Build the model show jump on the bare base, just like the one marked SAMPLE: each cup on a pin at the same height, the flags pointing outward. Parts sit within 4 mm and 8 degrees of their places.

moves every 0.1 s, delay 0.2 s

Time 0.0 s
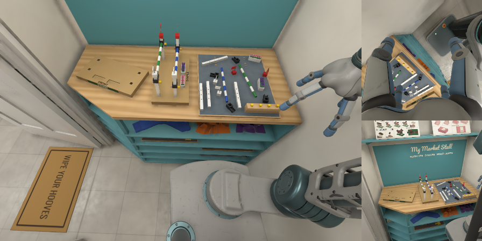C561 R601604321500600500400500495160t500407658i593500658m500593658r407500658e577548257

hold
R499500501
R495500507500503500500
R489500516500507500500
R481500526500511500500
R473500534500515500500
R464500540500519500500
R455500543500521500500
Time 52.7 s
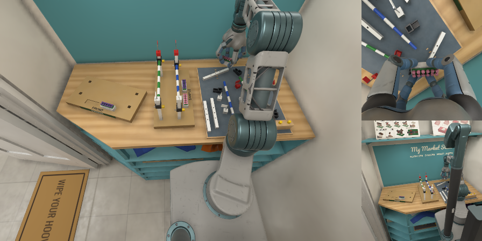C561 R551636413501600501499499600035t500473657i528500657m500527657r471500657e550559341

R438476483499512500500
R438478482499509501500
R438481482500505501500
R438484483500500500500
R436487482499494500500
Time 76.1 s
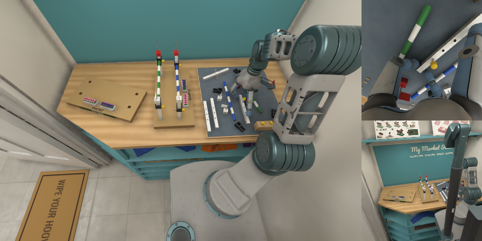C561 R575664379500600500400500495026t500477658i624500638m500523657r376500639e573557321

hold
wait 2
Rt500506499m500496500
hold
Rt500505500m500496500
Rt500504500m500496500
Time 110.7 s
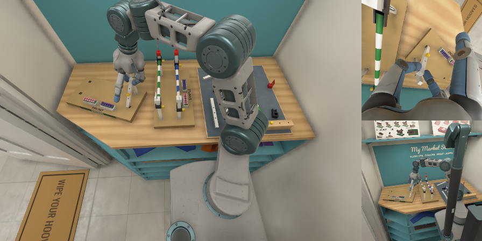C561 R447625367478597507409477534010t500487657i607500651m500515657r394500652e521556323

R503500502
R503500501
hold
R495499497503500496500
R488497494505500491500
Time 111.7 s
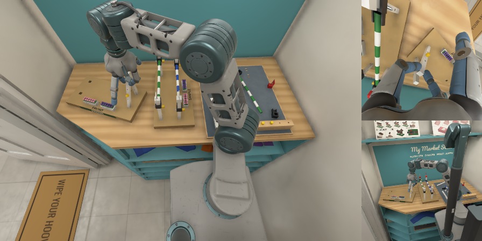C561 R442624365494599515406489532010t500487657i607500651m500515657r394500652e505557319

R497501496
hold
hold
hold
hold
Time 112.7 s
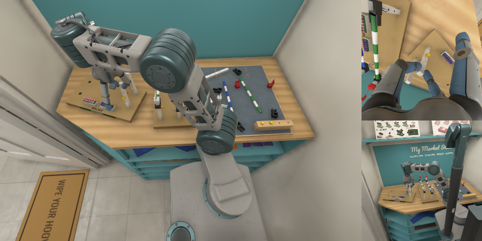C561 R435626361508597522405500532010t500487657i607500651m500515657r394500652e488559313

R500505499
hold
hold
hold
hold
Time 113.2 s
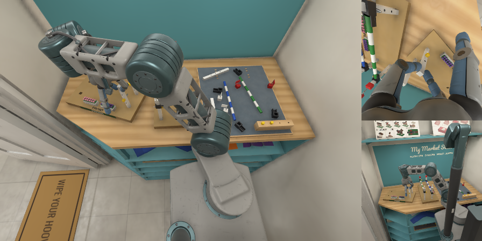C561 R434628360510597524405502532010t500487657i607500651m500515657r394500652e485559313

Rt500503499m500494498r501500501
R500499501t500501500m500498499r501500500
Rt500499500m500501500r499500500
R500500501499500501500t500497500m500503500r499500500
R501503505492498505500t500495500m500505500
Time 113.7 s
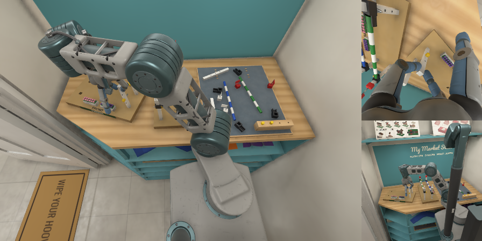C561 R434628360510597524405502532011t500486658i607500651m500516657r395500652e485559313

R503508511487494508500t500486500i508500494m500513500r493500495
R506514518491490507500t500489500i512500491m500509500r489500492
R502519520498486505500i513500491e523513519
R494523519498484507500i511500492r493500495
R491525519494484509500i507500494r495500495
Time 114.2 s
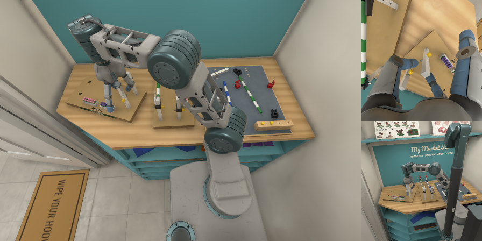C561 R435634366500599513402497519035t500473658i616500644m500527657r385500646e496564322

R493523514494490507500r495500495
R493519506i502500498r495500495
R494511498r495500496
R497504496i501500499
R499500495500500501500
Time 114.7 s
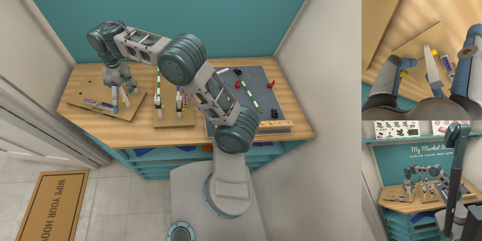C561 R431645371491599507401490504035t500473658i623500639m500527657r378500640e499570330

R498499494
R498500495
R499500497
hold
hold
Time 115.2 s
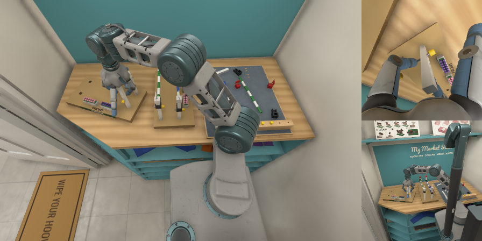C561 R430645369490599507401489504035t500473658i624500638m500527657r376500638e499569329

hold
R501499502
R502496504
R501489504499500499500
R500480501498500497500
R501466500497500495500
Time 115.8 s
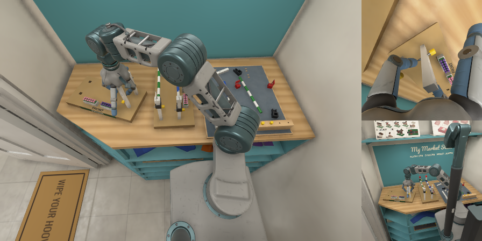C561 R430643370490599506401490504035t500473658i624500638m500527657r376500638e499569330

R507455499496500493500
R523453496497500494500
R540461492498501496500
R556475489499502498500
R563490488
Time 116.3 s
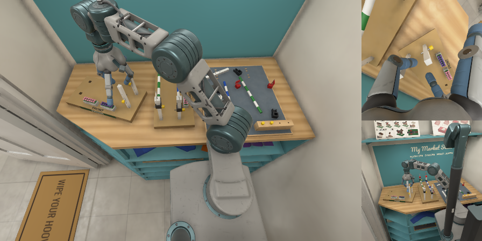C561 R437623368499600501400499505036t500473658i624500638m500527657r376500638e501563328

R565499488499502499500
R565501487
R565501487499502499500
R565501487
R565501487499502500500
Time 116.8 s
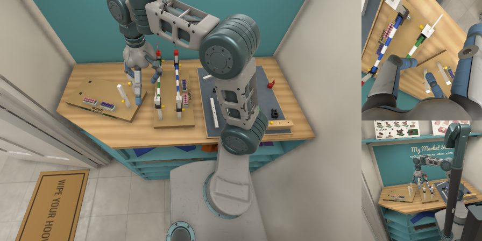C561 R470619362500600501400500508036t500473658i624500638m500527657r376500638e531552317

R565501487
R565501487499502499500
R564502488
R564504489500502499500
R564506490
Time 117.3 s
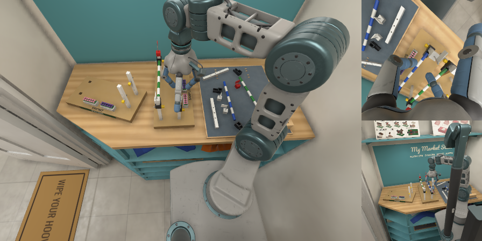C561 R505620355500600500401499511036t500473658i624500638m500527657r376500638e557548302

R564508491500502499500
R564510493499502499500
R563513495499502499500
R563516496500502500500
R562518497500502499500e512499484
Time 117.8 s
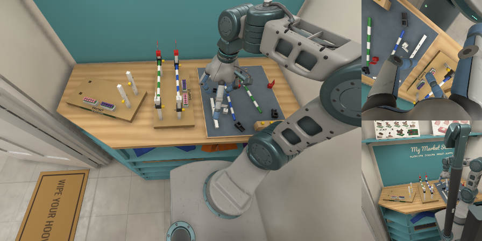C561 R539624350500600500401500514036t500473658i624500638m500527657r376500638e572548285

R562520499500502499500
R561522500500502499500
R559524502500502499500
R559526503500502499500
R560526503501502499500
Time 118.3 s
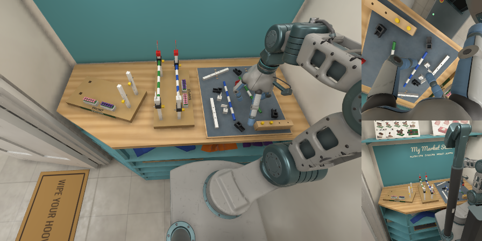C561 R569634350499600500401500517036t500473658i624500638m500527657r376500638e576548281

R559526504501502499500
R557527504501502499500
R549526503
R537524502
R520517502
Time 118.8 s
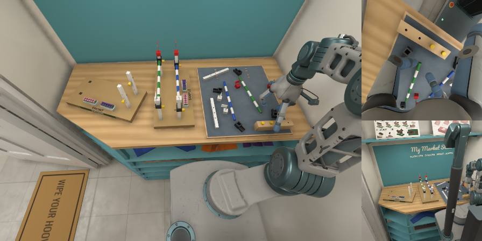C561 R604650351499600500402499520036t500473658i624500638m500527657r376500638e585551291

R508510502500501499500
R501504502
hold
hold
R500500500
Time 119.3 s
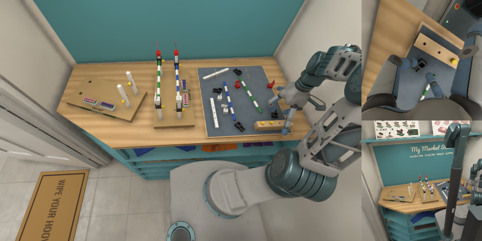C561 R612656351500600500402500521036t500473658i624500638m500527657r376500638e588553295

hold
hold
hold
R499509500t500501500m500499500
R499518500
R499519500
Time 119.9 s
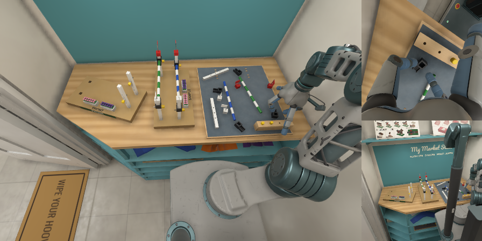C561 R612658351500600500402500521035t500473658i624500638m500527657r376500638e588553296

R500513500
R500506500
R500502500
hold
hold
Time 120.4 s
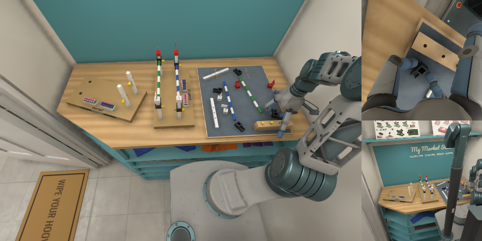C561 R611664351500600500402500521034t500473658i624500638m500526657r376500638e589554299

Rt500506500m500495500
hold
Rt500506500
Rt500506500m500495500
Rt500506500m500495500
Rt500501499m500499499
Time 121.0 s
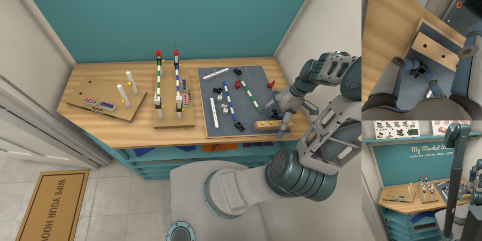C561 R611664351500600500402500521022t500480658i624500638m500522657r376500638e589554299

Rt500503497i499500501m500494497r502500501
Rt500504497i496500504m500493496r505500504
Ri494500505r507500506
Ri493500506r507500505
Rr507500505
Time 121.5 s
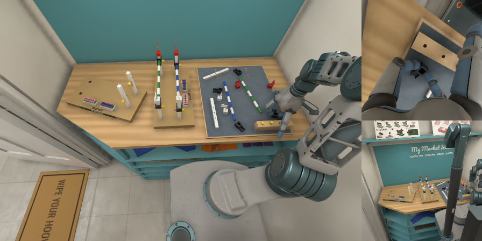C561 R611664351500600500402500521020t500481657i621500641m500521657r380500641e589554299

R500498500i494500505r507500505
R500496500
R500493500i498500501r504500503
R497491501500499500500r504500503
R484490503500495500500r505500503
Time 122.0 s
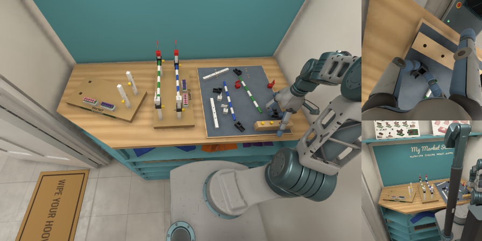C561 R611662351500600500402500521020t500481657i613500647m500521657r389500648e589554298

R467489506500491500500
R451487508500488500500
R441484510500486500500
R437483510500484500500e481496495
R435483511500484501500e484498498
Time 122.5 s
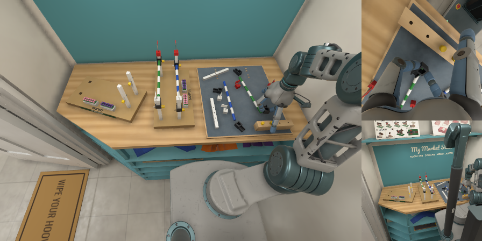C561 R592655355501600500400501504020t500481657i614500647m500521657r393500651e580550295

R435483511499484501500
R435483511499483501500
R435483511500483501500
R435483510500484501500
R435483511500484500500
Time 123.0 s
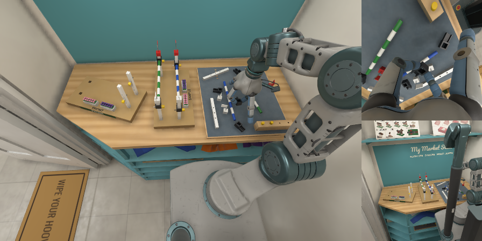C561 R557646360500600500404500474020t500481657i614500647m500521657r394500651e571549297

R435483512500484500500
R435483511500483501500
R435483511500483501500
R435483511500484500500
R435483511500484500500
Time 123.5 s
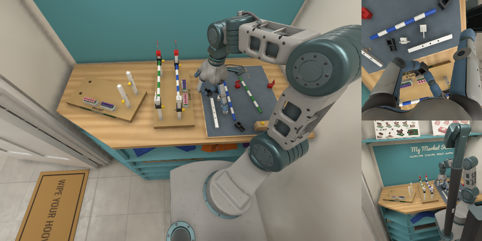C561 R522637366500600500416500446020t500481657i614500647m500521657r394500651e558550307

R435483511500484501500
R436483511500484501500
R436483511500484500500
R435483511500484500500e455515524
R435483511500484501500
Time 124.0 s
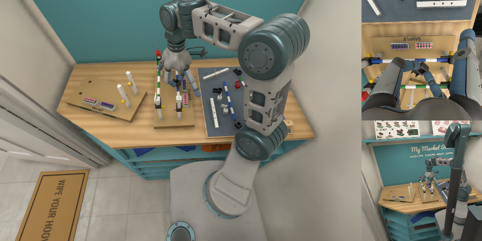C561 R487627372500600500436500423020t500481657i614500647m500521657r394500651e537553321

R436483511501484501500
R435484512501483500500
R436485511500484500500
R443489510500488501500
R454495508501491501500
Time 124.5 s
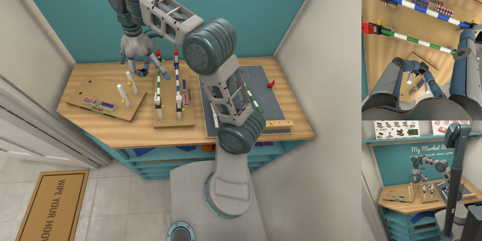C561 R453618378501600499462500407020t500481657i614500647m500521657r394500651e507563333

R472501505
R488505503
hold
R501501501
hold
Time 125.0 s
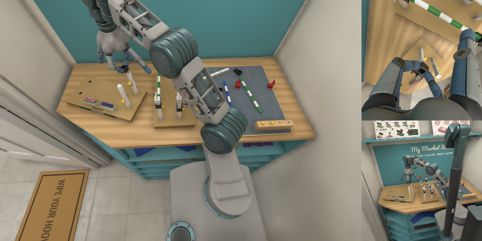C561 R439618380500600500470500405020t500481657i614500647m500521657r394500651e493569336

hold
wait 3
R500493500
R500487500
R501489500502500503500
R502495501505500506500
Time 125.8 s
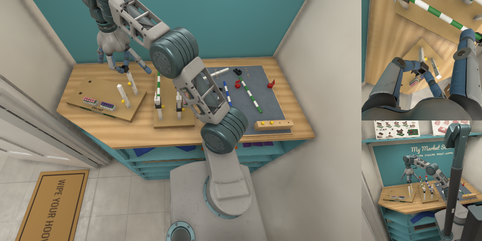C561 R439616380500600500470500405020t500481657i614500647m500521657r394500651e493569336

R505503501506500508500
R503510501506499510500
R498510501503499509500e524498502
R500505499498499507500e516505514
R502503499497500504500e508504514
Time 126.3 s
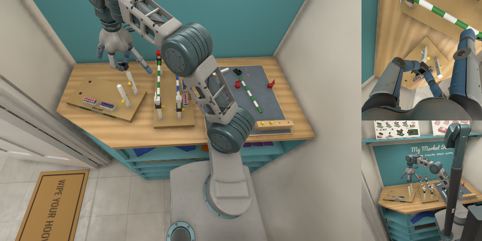C561 R439617381487599509470505405020t500481657i614500647m500521657r394500651e505565333

R504503499498500502500
hold
hold
R500501500499500500500
hold
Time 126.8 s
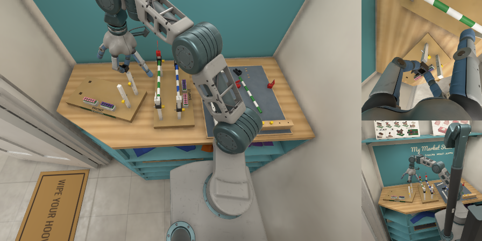C561 R439618381482598507470501405020t500482657i614500647m500521657r394500651e508566337

hold
hold
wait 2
R501501500t500503499m500493497
R503503501
R504504502
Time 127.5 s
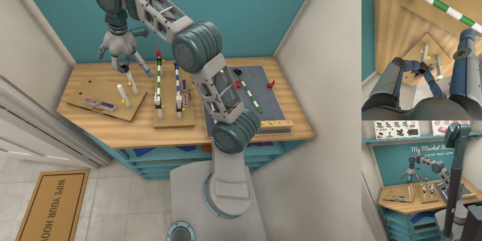C561 R440618380482598506470500405020t500481657i614500647m500521657r394500651e508566337

R504504501
R503504501
R501505501
R501505500
R500504500
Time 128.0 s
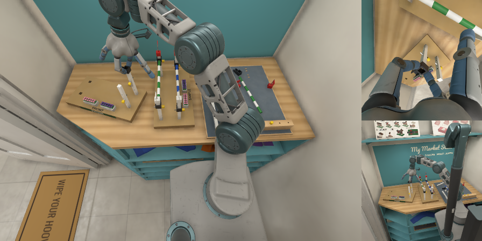C561 R441620381482598506470500405020t500481658i614500647m500520657r394500651e510568337

R500503500
R500503501
R500503501
hold
R501501500
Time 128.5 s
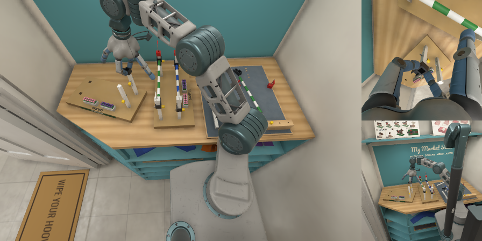C561 R441622381482598506470500405020t500481658i614500647m500520657r394500651e510569337

hold
hold
hold
R500506500
R500514501
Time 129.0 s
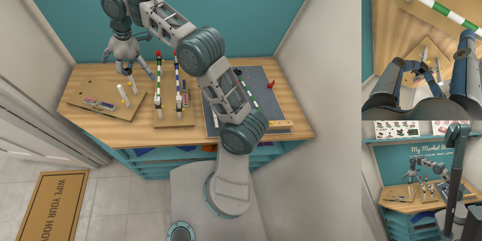C561 R441623381482598506470500405020t500481658i614500647m500520657r394500651e510569337

R501520502
R501522502e504520501
R501516502
R501509501
R500504500
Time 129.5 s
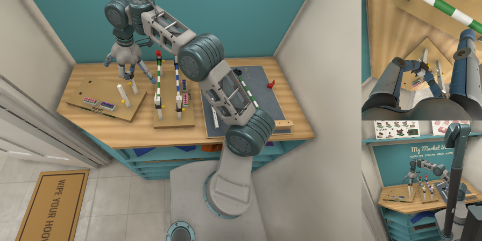C561 R442631382482598506470500405020t500481658i614500647m500520657r394500651e511577338

hold
hold
R500499502503501499500m500495498
R500499500504501498500t500501500m500498500
R500498497503500498500t500499500m500501500
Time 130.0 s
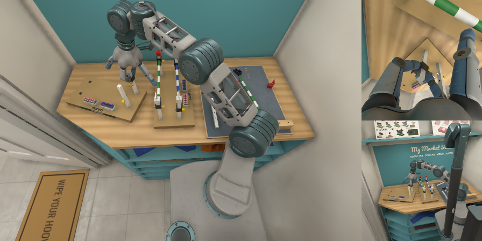C561 R442633382482598506470501405020t500481658i614500647m500520657r394500651e511579337

R499497499502500498500t500497500m500503500e493507493
R499492501500500497500t500495500m500505500
R500483500498501496500t500492500i505500496m500507500r491500495
R500474502496502494500t500494500i507500495m500504500r487500491
R499466502495502493500r487500490e476478507
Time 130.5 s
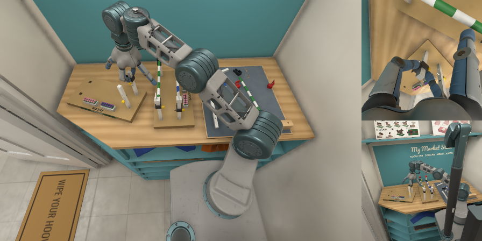C561 R442631382487599509470505405028t500477658i614500647m500524657r393500651e507582336

R502459500495502492500i506500495r491500493e474478508
R511452499495503493500i505500496r494500495e478482507
R526465501496501495500
R541495500498497497500
R547518501500496499500i501500499r498500498e550487490
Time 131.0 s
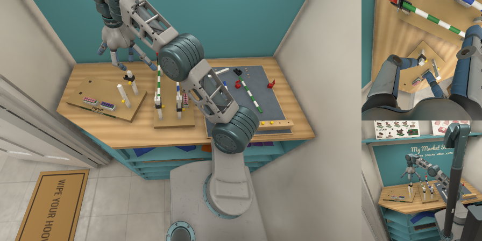C561 R445610382498600501466500406036t500472658i622500640m500527657r378500640e498572339

R542524500r499500499e546488488
R527520499500499500500
R514512499
R508506500
hold
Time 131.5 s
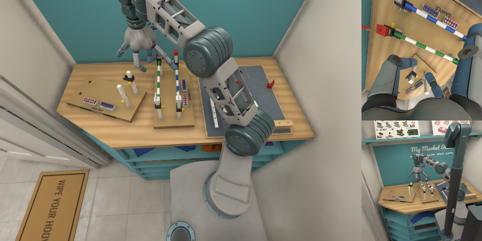C561 R464618382500600500470500405036t500472658i624500638m500527657r376500638e517568335

hold
hold
hold
Rm500501500
Rt500491503i496500503m500510503r504500503
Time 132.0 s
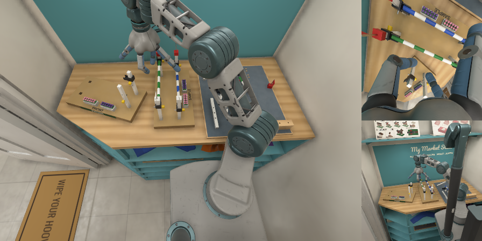C561 R465619382500600500470500405036t500472658i624500638m500527657r376500638e518568334

Rt500470506i487500510m500531506r513500510
Rt500453504i477500516m500550504r523500516
Rt500446497i474500516m500552499r526500516
Rt500462494m500542494r520500511
Rt500479494
hold
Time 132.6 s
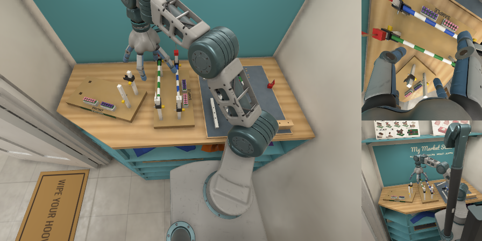C561 R465619382500600500470500405138t500419661i601500654m500577662r399500654e518568334

hold
R509497504500503500500t500506500i493500500m500495499r507500500
R521493508500508500500t500513500i487500500m500488500r512500500
R536487514500513500500t500512500m500488500r512500500
R548483518500517500500t500511500i489500500m500488500r511500500
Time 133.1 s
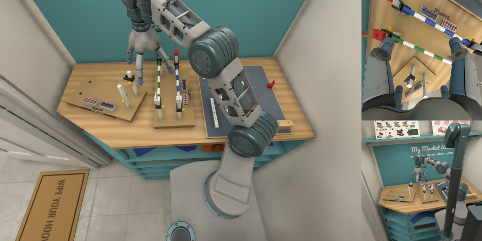C561 R468618383500600500467500406160t500410658i591500658m500591658r409500658e521567334

R556482521500520500500t500512500i489500500m500489500r511500500
R559482522500521500500t500512500i489500500m500489500r511500500
R561484523500521500500t500512500i489500500m500489500r511500500e529499506
R561489523499521500500t500512500i490500500m500489500r511500500
R562496523499521499500t500512500i489500500m500489500r511500500
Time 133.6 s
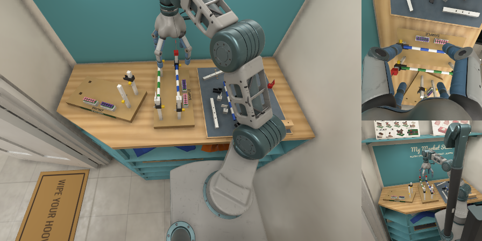C561 R495609393499600501437500422123t500430658i573500658m500573658r427500658e535563336

R562502524500522499500t500512500i489500500m500489500r511500500
R561510523500522499500t500512500i489500500m500488500r511500500
R561516523500521500500t500512500i489500500m500488500r511500500
R558523522501521500500t500512500i489500500m500488500r512500500e528510509
R556529521501521499500t500512500i488500500m500488500r512500500
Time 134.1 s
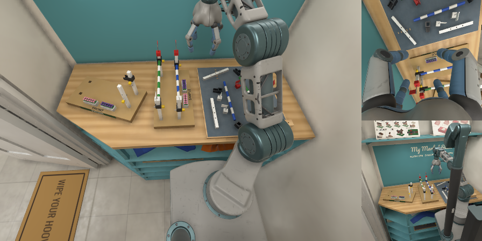C561 R528610406500600500412500453089t500448658i558500658m500557658r442500658e550565340

R554534520500521500500t500512500i487500500m500488500r512500500
R551537520500522500500t500505500i487500500m500487500r513500500
R549539520501522500500i495500499m500498499r505500499e518509512
R550541519501521500500t500505499i494500498m500494498r507500498e521510513
R547544517501520500500t500502500i495500500m500496500r505500500e519517515
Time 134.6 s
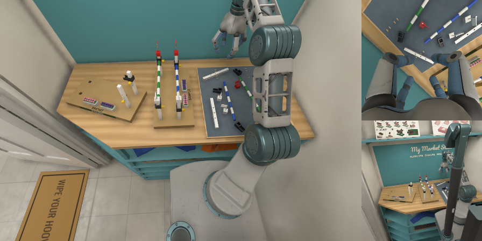C561 R557627417500600500400500491057t500464658i541500658m500539658r460500658e562572347

R541546516501519500500t500503499i495500499m500494499r505500499e518523516
R529545512501512499500t500504498i491500498m500491498r508500498e512522512
R517542507t500501500i499500500m500499500r501500500
R506529503t500498501i500500501m500501501
R501515501
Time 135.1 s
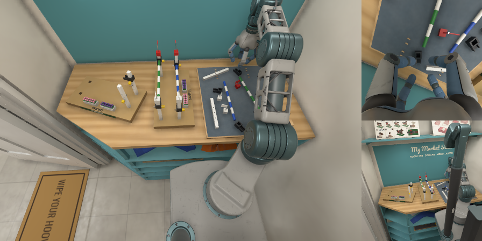C561 R578651425500600500402500522045t500468656i533500656m500532656r467500656e570582354

R499506500
hold
hold
hold
hold
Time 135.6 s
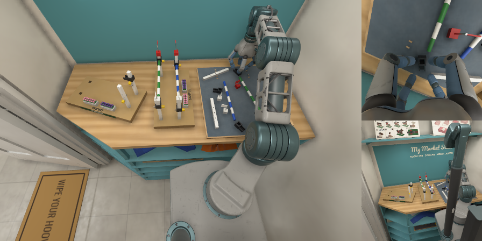C561 R579657425500600500402500521050t500465658i535500658m500534657r466500657e571583354

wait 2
R500509500
R500518500
R500519500
R500513500
R500506500
